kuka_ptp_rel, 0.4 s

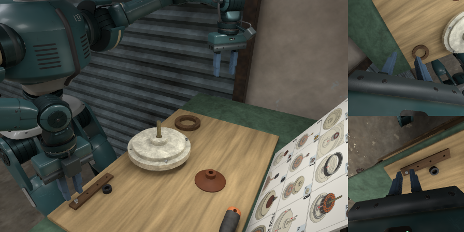R joints 99 58 -117 129 -99 72 -96, 337 -217 874, 0 0 -100, 20 98 0, 19. L joints 121 47 -119 88 -69 86 -5, 502 289 1046, 0 0 -100, -64 -77 0, 45. Torso joints 383. Base. Camera 760 -464 1318, -44 75 -49, 86 51 0

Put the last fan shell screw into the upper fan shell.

R: PTP_REL {A1 -1.30, A2 -1.31, A3 -2.46, A4 -1.03, A5 -2.57, A6 -2.63, A7 1.03}
L: PTP_REL {A1 -0.12, A2 0.06, A3 -0.06, A4 0.11, A5 -0.10, A6 -0.18, A7 0.04}
SET_torso({t1 1.5})
